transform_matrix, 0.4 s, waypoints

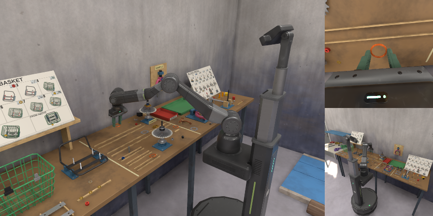R 730 333 91, 15 1 -99, 0 100 0, 41. Base. Camera -481 1251 812, 61 -70 -38, -76 -65 -1
matrix: -0.988 -0.002 0.153 0.730 -0.002 1.000 0.005 0.333 -0.153 0.005 -0.988 0.091; gripper: 0.041
base: 0.000 0.000 0.000

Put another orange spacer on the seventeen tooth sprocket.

matrix: -0.989 0.007 0.146 0.615 0.007 1.000 0.000 0.301 -0.146 0.001 -0.989 0.166; gripper: 0.031
